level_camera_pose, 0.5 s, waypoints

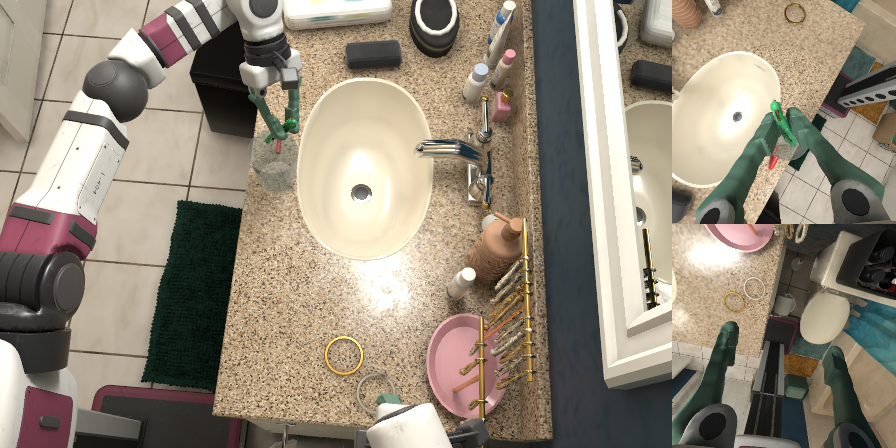R 79 780 13, 0 100 0, -8 0 -100, 100. L -66 856 506, 17 84 -51, -76 -22 -61, 8. Camera 1077, 2 93 37, 100 -2 0
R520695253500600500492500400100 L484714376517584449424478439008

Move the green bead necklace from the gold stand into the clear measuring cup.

L480730378529579446418492443000
